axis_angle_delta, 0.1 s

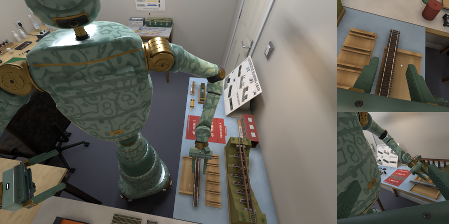R 322 -155 1258, -32 95 -7, 95 31 -5, 110. L 331 345 907, 68 -30 -67, -40 -92 0, 46. Base. Camera 580 146 1726, -63 14 -76, 25 97 -3

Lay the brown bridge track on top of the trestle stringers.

right position: 0.0 0.0 0.0
left position: -0.9 0.4 -3.9; rotation: 0.37 0.93 0.00 2.0
base: 0.0 0.0 0.0
